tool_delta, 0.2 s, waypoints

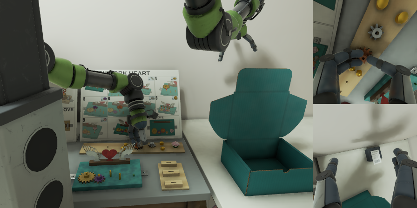R 355 114 1028, 34 81 48, 93 -37 -5, 126, tips 0 -75 146, 12 74 147, -12 74 147. L -58 449 782, 0 100 0, 46 0 -89, 7, tips 0 12 129, 12 -12 130, -12 -12 130. Base. Camera 463, 1 33 94, 100 -3 0

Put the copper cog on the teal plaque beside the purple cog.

R500500501 L500500500500500500497t500499499i500501499m500502499 B500500500
